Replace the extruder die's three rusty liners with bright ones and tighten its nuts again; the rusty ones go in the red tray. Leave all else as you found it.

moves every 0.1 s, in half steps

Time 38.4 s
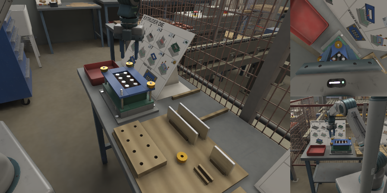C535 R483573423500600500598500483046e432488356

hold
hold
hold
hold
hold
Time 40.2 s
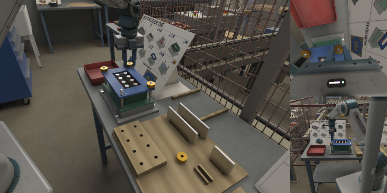C535 R483581423500600500586500550027e438489354

R500498500500372500500
R499498499500374500500
R499498499501374501500
R499498499501374501500e533502480
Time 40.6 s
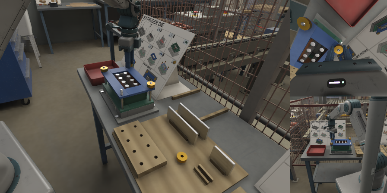C535 R483581423500600500517500599027e443489352

R499498499501372501500
R499498499501374501500
R499498499501374501500
R499498499501374501500
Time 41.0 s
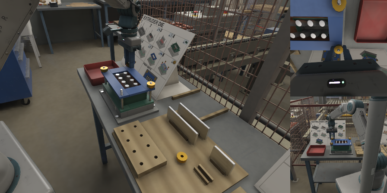C535 R483581423501600500435501576027e449490348

R499498499501372501500
R499498499501372501500
R499498499501374501500
R499498499501374501500e536512480
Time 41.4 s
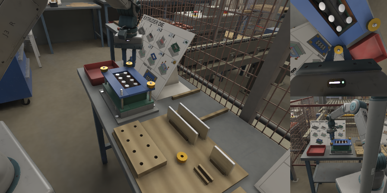C535 R483581423501600500400501499027e454492345

R499498499501374501500
R500498497500374503500
R500498497500374503500
R500498497501374501500
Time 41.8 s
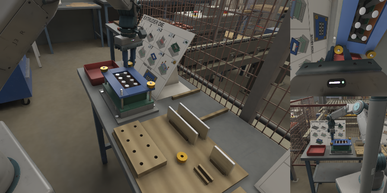C535 R483581423501600500436501423027e461494342

R500498497500372500500
R500498497500372500500
R500498500500374500500
R500498500500374500500e537526487
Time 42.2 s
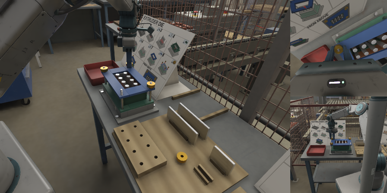C535 R483581423500600500519500402027e466498339

R500498500500382500500
R500496500500422500500
R500498500500466500500
hold
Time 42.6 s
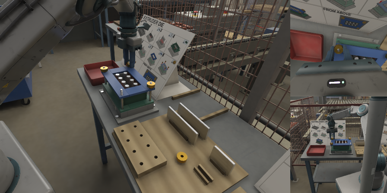C535 R483581423501600500568500427027e471501338

hold
R500498500500550500515
R500498500500598500512
R499498499500626500500
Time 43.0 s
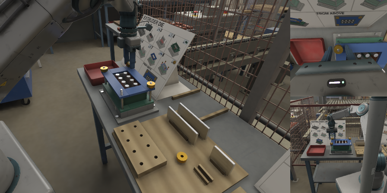C535 R483581423501600500543500410040e469499339

R499500499500628500500
R500500500500628500500
R500500500500628500500
R500500500499626501500e476488512
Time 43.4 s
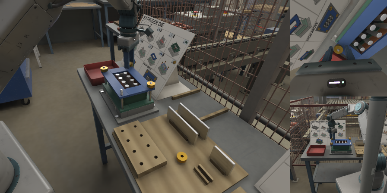C535 R483581423500600500458501409039e462495341

R500500500499626501500
R500500500500628500500
R500500500499628499500
R499498499499626499500
